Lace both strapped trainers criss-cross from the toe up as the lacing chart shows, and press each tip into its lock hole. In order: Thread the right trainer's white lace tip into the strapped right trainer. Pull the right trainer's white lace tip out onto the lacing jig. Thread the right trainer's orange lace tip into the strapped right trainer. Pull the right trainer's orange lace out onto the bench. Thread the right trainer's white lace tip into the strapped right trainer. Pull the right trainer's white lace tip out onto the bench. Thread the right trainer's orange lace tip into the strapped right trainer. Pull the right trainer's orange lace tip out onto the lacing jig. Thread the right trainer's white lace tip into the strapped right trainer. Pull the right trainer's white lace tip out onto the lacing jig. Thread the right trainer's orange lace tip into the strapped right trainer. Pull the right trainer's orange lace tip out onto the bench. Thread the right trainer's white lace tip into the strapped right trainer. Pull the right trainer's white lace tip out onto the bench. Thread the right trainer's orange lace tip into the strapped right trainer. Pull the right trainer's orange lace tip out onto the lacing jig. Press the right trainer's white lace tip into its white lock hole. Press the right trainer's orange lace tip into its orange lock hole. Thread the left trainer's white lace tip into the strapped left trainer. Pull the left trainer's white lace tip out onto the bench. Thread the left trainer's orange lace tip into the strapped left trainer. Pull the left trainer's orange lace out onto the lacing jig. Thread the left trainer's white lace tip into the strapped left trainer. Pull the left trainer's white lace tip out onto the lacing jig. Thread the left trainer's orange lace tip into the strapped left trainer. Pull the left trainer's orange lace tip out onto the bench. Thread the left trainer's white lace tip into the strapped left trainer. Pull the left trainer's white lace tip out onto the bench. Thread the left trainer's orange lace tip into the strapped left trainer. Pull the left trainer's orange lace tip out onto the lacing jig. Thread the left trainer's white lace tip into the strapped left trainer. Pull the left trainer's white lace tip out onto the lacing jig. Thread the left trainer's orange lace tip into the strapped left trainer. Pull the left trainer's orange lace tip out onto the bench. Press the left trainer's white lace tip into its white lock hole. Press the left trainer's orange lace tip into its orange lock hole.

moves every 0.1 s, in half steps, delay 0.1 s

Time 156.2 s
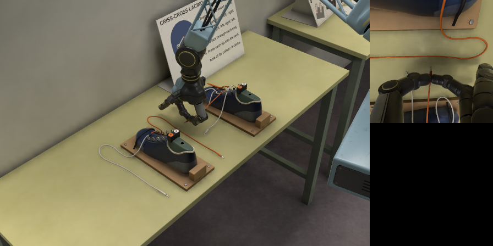C540 R498763574497600504430495572000t500487657i530614666m500508660r470613666e551594546

R441446466505476504500t500508496m500487493r500497502
R444448465505474504500i500499501m500487492r500497502
R444448465505474504500t500509495i500495503m500486491r500497502e497470478
R457454478505466504500
R475462494505458506500t500510494i500497502m500484490r500498502
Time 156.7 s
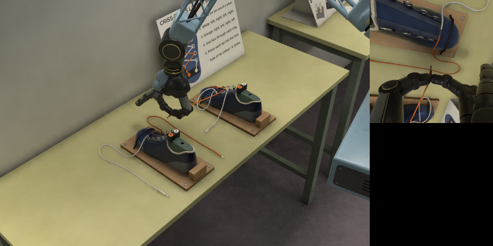C540 R483749565493599508416490554000t500487658i530616665m500507660r470610668e549585538

R501474516505444506500i500495503m500484489r500498502
R522484534506434509500
R538494546504432511500t500511493i500495503m500482488r500498501
R542500547502438511500t500512493i500496502r500499500
R542502544500444510500i500496502m500481487r500499500
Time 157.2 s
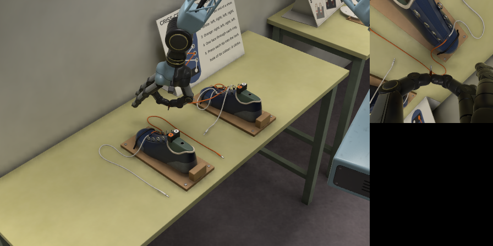C540 R484743570483598507402483505000t500487658i530608670m500507660r470607670e562582547

R540504543498446509500t500513492m500480486r500497501
R539504542498446509500i500497502m500479486r500496502
R537504540498446509500
R536502539498448509500t500514491i500497502m500478484r500497502
R536500539498446509500
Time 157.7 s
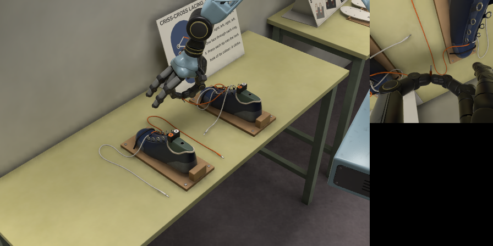C540 R493744580475597496413476457000t500488658i530603672m500508660r470603672e590594566

R537500538496444509500t500515490i500497501m500476483r500497502e606588549
R535500536496442509500e594594541
R534500535494440508500t500516490i500498501m500475482r500497501
R532500531494436508500
R533500530494436508500t500517489i500498501m500474481r500498501
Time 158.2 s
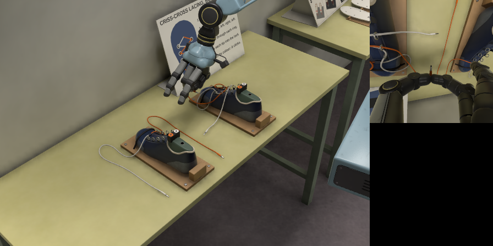C540 R503743590475595480447469421000t500488658i530599674m500507661r470599674e614615578

R540500527494432505500t500517488i500497501m500473479r500498501
R543498522492428504500
R548498519490426503500t500518488i500498501m500472479r500497501
R558500516492426501500e489538502
R567502510493428500500e492530501
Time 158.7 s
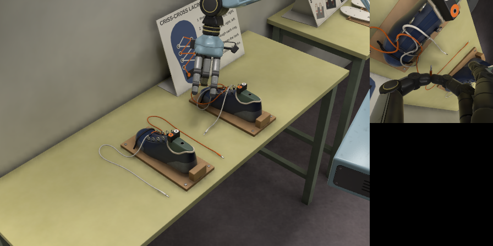C540 R514743596488592462505462408000t500488658i530596675m500508661r470596675e619631580

R566506502493442500500e496520502
R554510498496460499500
R532508497500480497500
R511504498500492497500
hold
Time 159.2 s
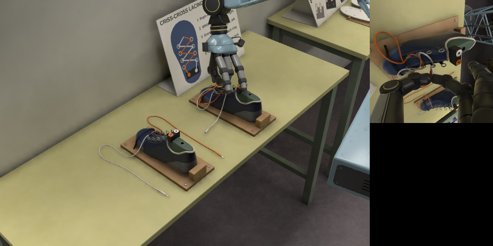C540 R529744598506590456544458421000t500488659i530596676m500508661r470595676e620635581

hold
hold
hold
hold
hold
R512504504
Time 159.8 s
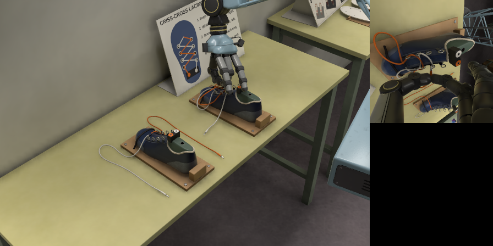C540 R529744598507589456545458421000t500488659i530596676m500508661r470595676e619635581

R521512508
R518520509
R509524504
R500518500
R501508498
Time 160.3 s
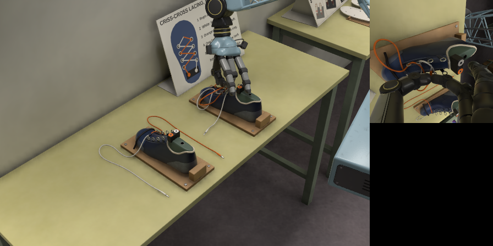C540 R533748599507589456545458421000t500488659i530596676m500508661r470595676e620637581

hold
hold
hold
hold
R505500504
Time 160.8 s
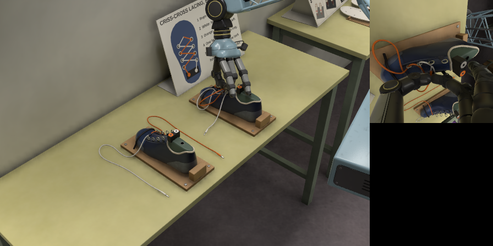C540 R533749599507589456545458421000t500488659i530596676m500508661r470595676e620638581

R509500504
R514500508
R515500506
R516502509
R515502506501500498500
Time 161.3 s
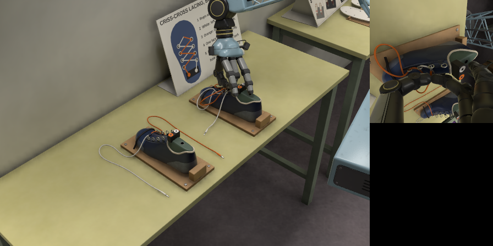C540 R535749600507589456545458421000t500488659i530596676m500508661r470595676e622637581

R512502507506500492500
R508502503511500488500e486482499
R502500501509498492500e487492500
hold
R502500501501500498500
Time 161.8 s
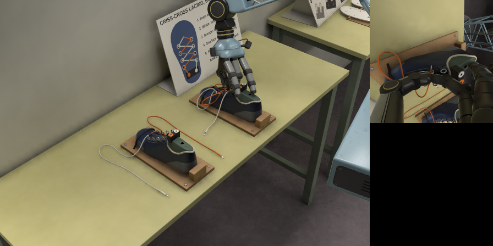C540 R538750602512591461543459419000t500488659i530596676m500508661r470595676e621635581

hold
hold
hold
hold
Ri500499500
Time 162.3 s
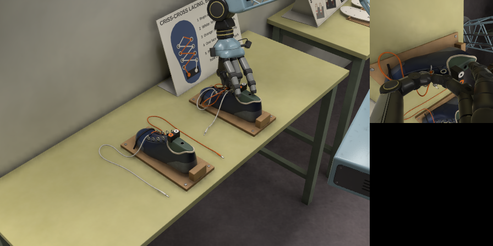C540 R538750602513591461542460419000t500488659i530596676m500508661r470595676e621635581

Rt500512491i500507497m500480485r500508497
Rt500501496i500520489m500496494r500520489
Rt500494500i500522487m500507499r500523486
Rt500493500i500522484m500509499r500518488
Rt500492501m500510501r500514489
Rm500505501
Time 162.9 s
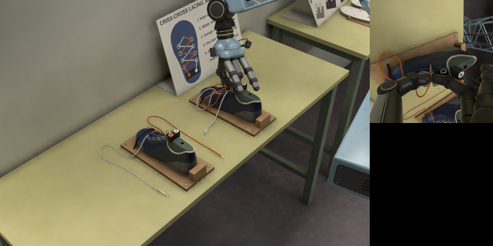C540 R538750602513591461542460419006t500484658i530619661m500514660r470618662e621635581

hold
hold
hold
R500500500
R499494502
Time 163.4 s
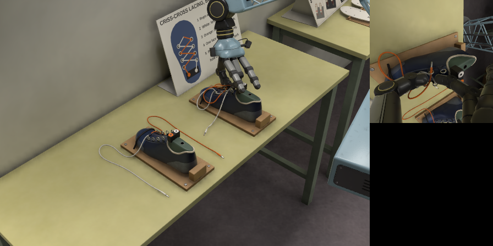C540 R538750602513591461542460419013t500481657i530624657m500517660r470625657e621635581

R499488504500502500500
R498478506503508500500t500500501
R500472507508520499500t500501500
R501472506515544496500
R505478504519566494500e548442493
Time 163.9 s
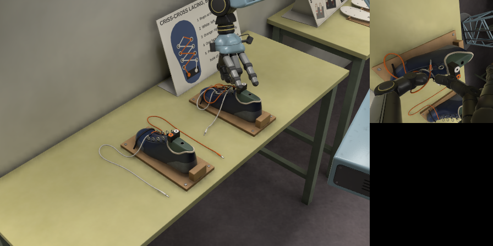C540 R538745603510593464533463413014t500480658i530624657m500517660r470625657e622631580

R508484503520578493500t500501500e546442492
R509490502517580490500
R508494503513582490500
R508496503511582488500e504442488
R508496503510582487500e494446488
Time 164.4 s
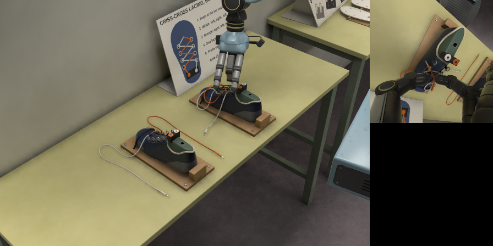C540 R539742604497597478465478409013t500481658i530624657m500517660r470625657e630616578

R508496503509582484500e480446487
R506496505506582482500
R506496505502586481500
R507496508500590480500e457462488
R507496508497592480500e457474490
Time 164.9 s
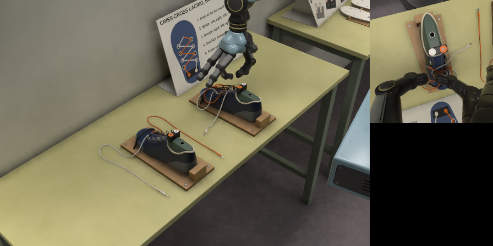C540 R541742606498599486409492459013t500481658i530624657m500517660r470625657e624602575

R507496508493594480500e463482492
R507498508489596482500e471492496
R507498508485596484500e481500498
R507502508482596487500e494506501
R506512505483598490500e505510504
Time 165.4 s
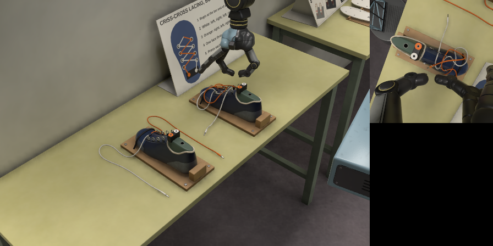C540 R543741608499597478410509543013t500481658i530624657m500517660r470625657e615598573

R505514504488576493500
R502508501494538498500
hold
hold
hold
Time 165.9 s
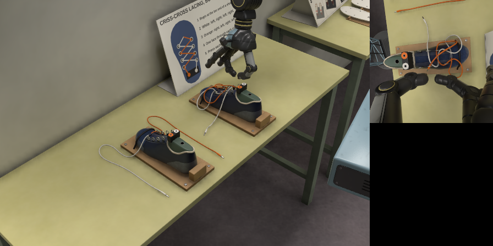C540 R543743608491596473438516577013t500481658i530624657m500517660r470625657e616599573

R501512498480498510500e514544515
R502522497458496519500e520588527
R504530498449496524500e512614531
R501528496449498524500e498614523
R498524489460498520500e494596515
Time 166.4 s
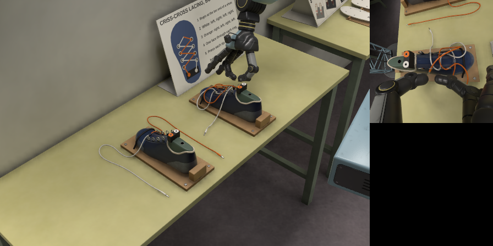C540 R543747607481584448433528569013t500481658i530624657m500517660r470625657e618613578

R497522488475498514500e500572510
R497518488488500506500
R497516488
R496508492
R498504496
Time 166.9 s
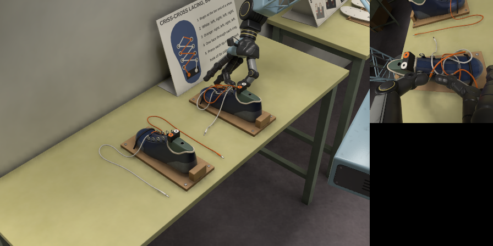C540 R543751604475573436430533564012t500481658i530624657m500517660r470625657e617628580

hold
hold
hold
hold
R496502495m500498500
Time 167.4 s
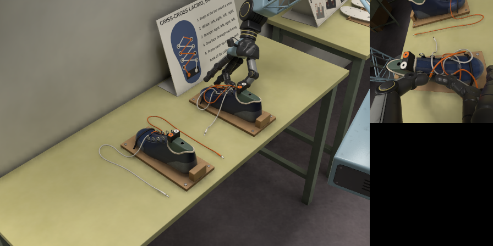C540 R543752604475572436430533564012t500482658i530624657m500517660r470625657e617629580

R495502494t500504501m500495500
R495502494t500504501m500495500
Rm500495500
R496502495500500500500t500504500m500500499
Rt500499500m500499500
R501502498t500505496i500497503m500489494r500497503
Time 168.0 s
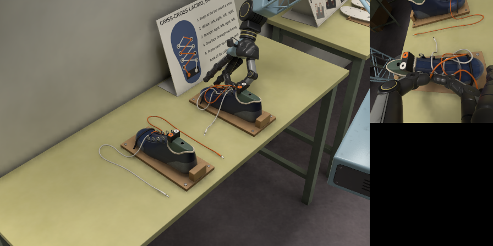C540 R542752604475572436430533564005t500485658i530624657m500514661r470625657e617629580

R504500501t500511493i500494505m500479488r500493506
R511500506t500516489i500493506m500472481r500493506
R519500512i500492506r500492506
R524498518505500496500t500515491i500492506m500477485r500492506
R529498524513498492500t500513492i500492506m500480488r500492506
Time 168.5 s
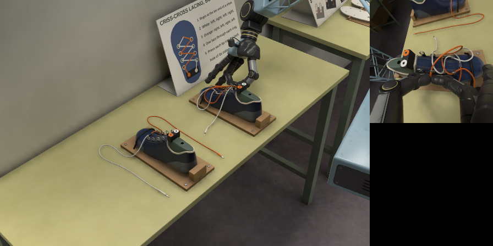C540 R544752605475572435430533564000t500488657i530618662m500509658r470618663e618629580

R532498534530496487500t500510494i500492505m500485492r500492505
R533504542543494482500t500508495i500492505m500487493r500492505
R530506553546490485500t500510494i500492505m500485491r500492505
R528514559546486489500t500512492i500492505m500482489r500492505
R528520566542482494500t500512493i500492505m500483490r500492505
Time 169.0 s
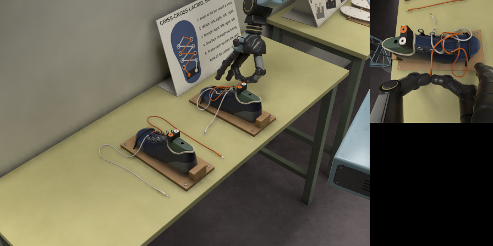C540 R552753615486589456431523568000t500487658i530606670m500508659r470606671e616615578

R527522568538480499500t500512492i500492504m500482489r500494503
R525524566538478503500t500514491m500480487r500497501e507488498
R527524568538480503500t500515489m500478484e514490498
R530524567538480506500t500517488i500498501m500476482r500498500
R526526562537480508500r500497501
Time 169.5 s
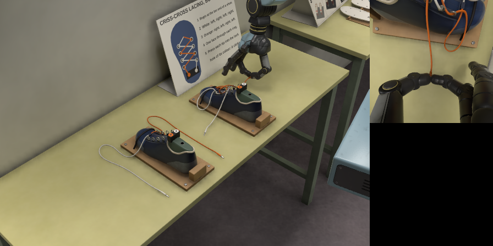C540 R560759633491599486420501560000t500487658i530596676m500508659r470598675e616610577

R518526543530484507500
R506524519522488504500
R491522488513492502500
R480520467
R477520458t500514490i500498500m500480486r500498501
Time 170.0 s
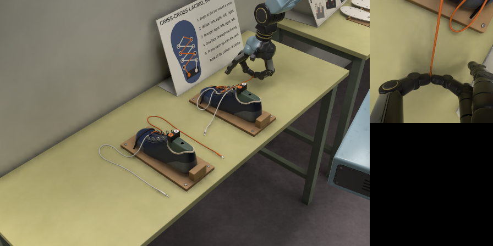C540 R562766642487599506413485547000t500487658i530595676m500508659r470595676e617610577

R480522460t500511492i500496501m500484490r500495502
R484524471t500508495i500496501m500489494
R492524481i500499500r500499501
R496516492i500501500r500502499
hold
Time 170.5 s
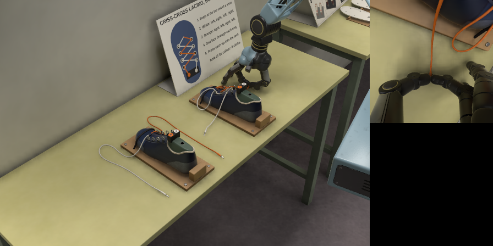C540 R558771634486599507413485547000t500487659i530591677m500508659r470591678e611610576

R498504499500500500500t500510493i500503499m500486491r500502499
Rt500512492m500484489
Rt500509494m500486492
Rt500503498i500499500m500495497r500499500
Rt500499500m500500501
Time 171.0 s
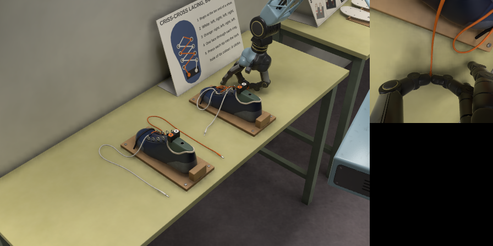C540 R558772633486599508413484547000t500487658i530594676m500508659r470594676e611610576

Rm500501500
Rt500498500m500501500
Rm500502500
Rt500496501m500504500
Rt500492501i500506497m500507500r500510495
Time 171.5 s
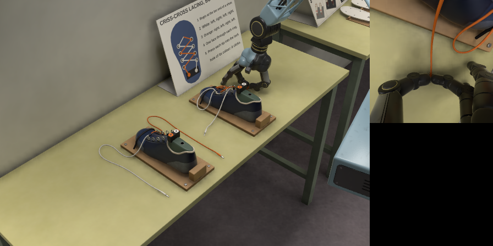C540 R558772633486599508413484547000t500486657i530593677m500509659r470593677e611610576

Rt500492501i500519490r500522488
Rt500492501i500523487
Rt500493502i500519489r500520487
Ri500512491r500513491
R500498497i500510493r500509493
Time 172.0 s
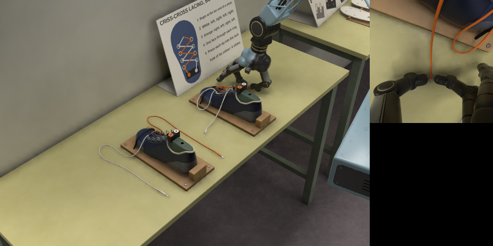C540 R558772633486599507413484547013t500480657i530614665m500516660r470615665e611610576

R496478495i500508494r500505496
R494452491t500498502
R489426484498498499500t500502500
R486414479498496496500t500504500
R481404476498496496500t500504499
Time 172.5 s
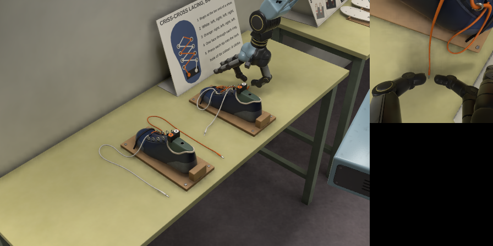C540 R557763632487599507413485546016t500477659i530624657m500516660r470625657e611602574

R479400472498496496500
R476402465497496498500m500500501e502426467
R472414457495496496500e498434466
R464436448496494495500t500501500i500501499e482444467
R456454435496494495500
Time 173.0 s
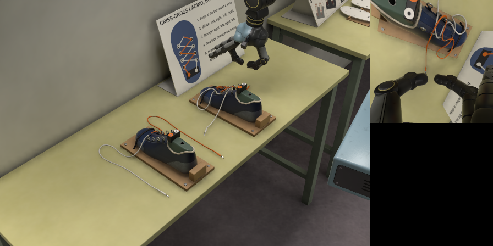C540 R551739623489599506411488543013t500480658i530624658m500516660r470625657e609582565

R446476422496492495500
R442490414498492496500
R438498409498492496500
R437500408496492495500i500502498
R438502409496492495500
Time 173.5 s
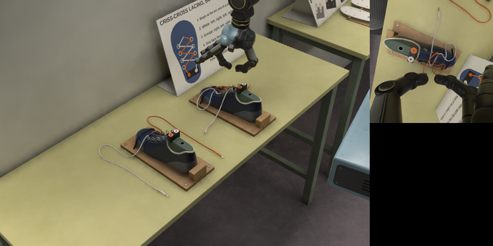C540 R537733603493600504408492537012t500481658i530623658m500516660r470625657e597572557

R442506411498492496500
R447520420498492496500
R451536428498492496500e440518487
R459562442498494496500
R469580452500496497500
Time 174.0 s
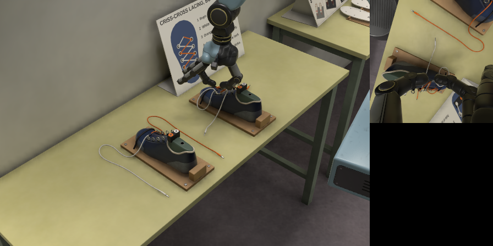C540 R523737581496600502405496531012t500481658i530623659m500516660r470625657e580571549

R476588459498496499500
R476590465498496499500
R482586474500496500500
R487574480
R494542488
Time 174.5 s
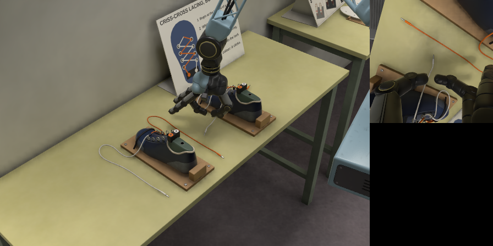C540 R516759571498600500404498527012t500481658i530623659m500516660r470625657e564586550

R499514494501500498500
R500498500
hold
R500504500
R496522499
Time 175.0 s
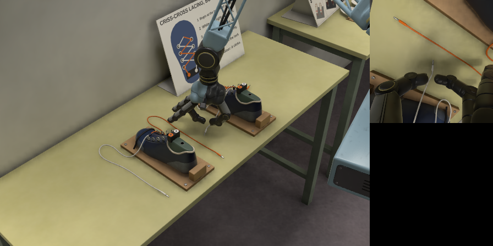C540 R515764569499600500404499527012t500481658i530623659m500516660r470625657e559590550

R490542500500498503500
R490544500
R496532502
R503516500
hold
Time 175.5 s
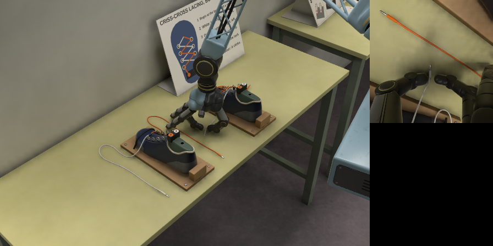C540 R513772569498600500403498526012t500481657i530623659m500516660r470625657e556597551

hold
Rt500502501i500502498m500497500
Rt500504501m500495500
hold
Rt500503501m500496501
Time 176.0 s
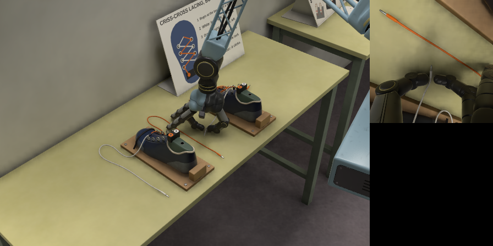C540 R514773569498600501403498526007t500483657i530622659m500514660r470625657e556597551

Rt500503501m500496501
Rt500503501m500496501
Rt500503501
Rt500499501m500499500
Rt500504497i500501499m500490494r500498502
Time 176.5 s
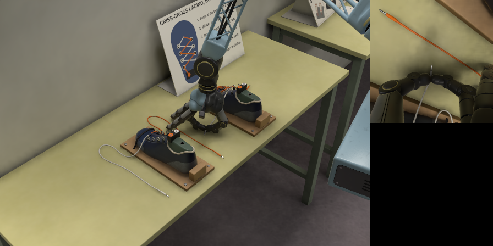C540 R513772569498600501403498526000t500488657i530622660m500509660r470625657e556597551

Rt500510493i500497502m500481487r500495504
Rt500515490i500494505m500474482r500491507
Ri500492506m500475482r500492507
Rt500516490i500493505m500475482r500492506
Ri500493505m500474482r500492506
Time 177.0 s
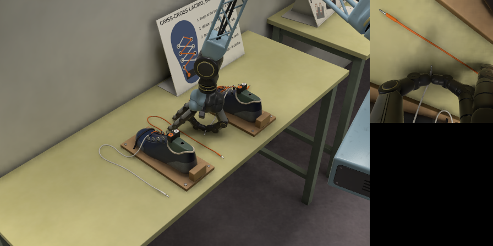C540 R513773569497600501403497526000t500488657i530617664m500508659r470618663e556597551

Ri500494505r500492506
Ri500494504m500474481r500492505
R500498497t500517489r500492505
R489482494500496497500
R474466491501492498500i500493505r500492505
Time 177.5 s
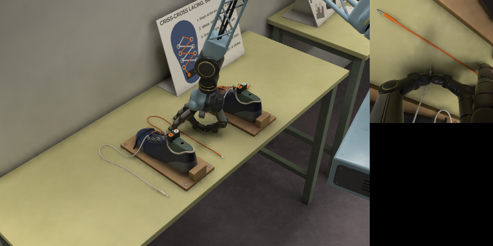C540 R513772569496600501404496526000t500488657i530612667m500508660r470612667e557596551

R458454489502488501500i500493504m500473480r500492505
R444452488502486504500i500495503r500492505
R437450488504482505500i500499500
R432448484504482508500t500516490i500497501m500475482r500496502e499474484
R429446484504482508500t500513492i500495502m500480486r500497501
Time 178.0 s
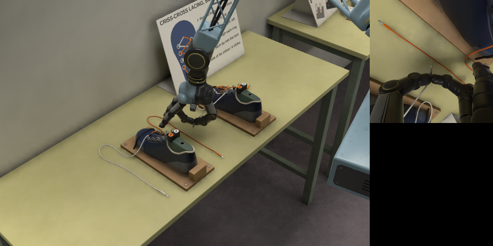C540 R502761567493600502401493515000t500488658i530604673m500508660r470600674e555589547

R431448486503482510500t500510495i500493504m500485491r500497501
R429450484503480510500t500509495i500493503r500497501
R437452490503476510500t500511493m500483488r500497501
R453454500503470512500t500513492i500498500m500480486
R479466514502462514500t500515491i500499500m500478484
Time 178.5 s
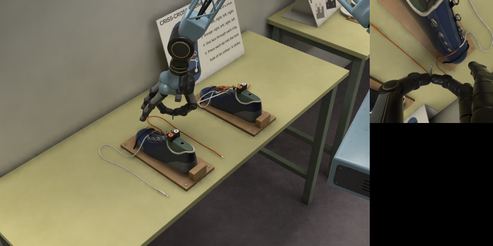C540 R484748563485599504401485497000t500488658i530595676m500507661r470595676e557584544

R506476532501454516500t500516489m500475481e580508557
R524484541500450517500t500518488m500473479e594518568
R534488545497450518500e606530572
R538492546495452516500e612544574
R542496547495454514500e613554570
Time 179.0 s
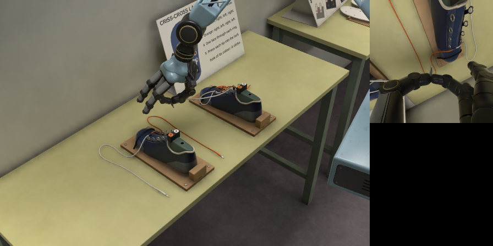C540 R485741571472596496413473458000t500488658i530594676m500508661r470594677e576586557

R542498547495454514500e617566568
R544498545492452514500e621584566
R544496545491450516500e618596559
R546496545491448516500e604602548
R548496543489444514500e585604536
